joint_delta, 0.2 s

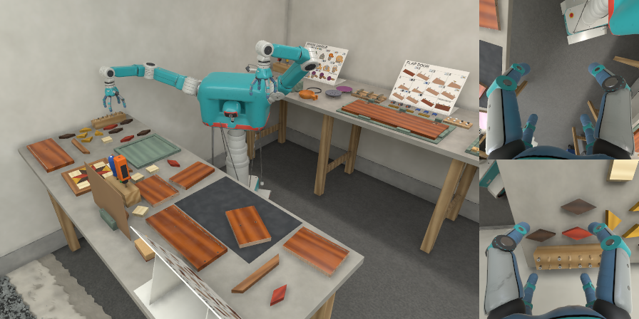R joints 113 126 -104 79 99 -101 56, 241 -724 140, -1 1 -100, 14 -99 -1, 112, tips 0 -63 123, 63 0 123, 0 62 123, -62 0 123. L joints 149 71 -104 94 -43 104 -99, 375 242 350, 1 -1 -100, -87 -50 -1, 112, tips 0 63 123, 62 0 123, 0 -63 123, -62 0 123. Torso joints 318. Base. Camera 2005 524 967, -83 -21 -52, -24 97 -2

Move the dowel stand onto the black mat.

R479478462412509541442499t500500500i500500500m500500500r500500500 L500500500500500500500501t500500500i501500500m500500500r499500500 B500500500
